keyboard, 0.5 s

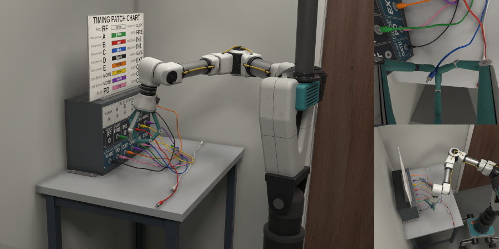R -170 533 1646, -19 98 0, 57 11 -82, 6, tips 0 -11 166, 4 6 166, -6 8 166. Base. Camera 656, 1 26 97, 100 -2 0

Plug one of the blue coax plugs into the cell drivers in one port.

> d8 r2 w95 i2 e22 j7 x6
